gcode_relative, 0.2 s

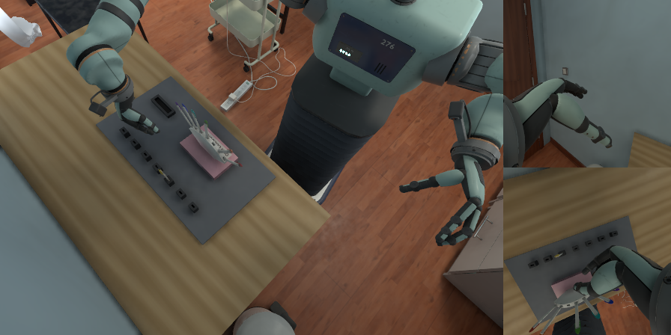R 553 -327 212, -15 75 -64, 11 -63 -76, 11, tips 13 23 105, 13 55 106, 5 36 62. L 467 227 393, 72 -43 -54, -66 -67 -35, 81, tips 13 10 103, 18 -89 104, 3 -89 105. Base. Camera 736 29 829, -36 -16 -92, -55 83 8

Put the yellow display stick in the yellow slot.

T1 G91 G1 X9.7 Y0.6 Z-5.7 A-1.5 B-6.2 C5.5 S10.4
